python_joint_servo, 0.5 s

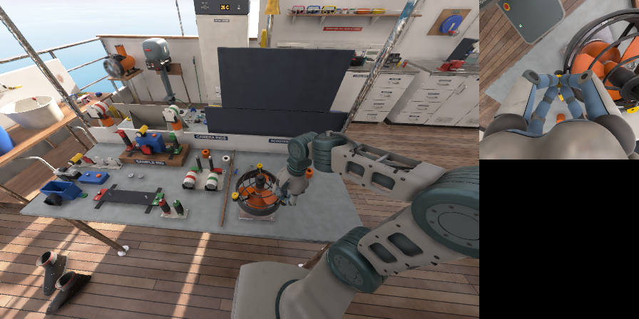R joints 43 -81 -10 126 0 64 25, 390 50 180, 0 0 -100, 98 22 0, 11, tips 0 -15 157, 15 0 157, 0 16 157, -16 0 158. Torso joints 578. Base. Head 9 45. Camera 20 176 733, 70 11 -71, 16 -99 0
arm.servo_j([0.747, -1.414, -0.170, 2.193, 0.005, 1.119, 0.443])
arm.gripper.move(0.011)
arm.move_thumb(0.000, -0.015, 0.157)
arm.move_index(0.015, 0.000, 0.157)
arm.move_middle(0.000, 0.016, 0.157)
arm.move_ring(-0.016, 0.000, 0.158)
torso.move(0.578)
base.move(0.000, 0.000, 0.000)
head.move(0.162, 0.785)

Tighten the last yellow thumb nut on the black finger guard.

arm.servo_j([0.673, -1.337, -0.216, 2.254, 0.008, 1.099, 1.637])
arm.gripper.move(0.016)
arm.move_thumb(0.000, -0.020, 0.159)
arm.move_index(0.017, 0.000, 0.158)
arm.move_ring(-0.016, 0.000, 0.157)
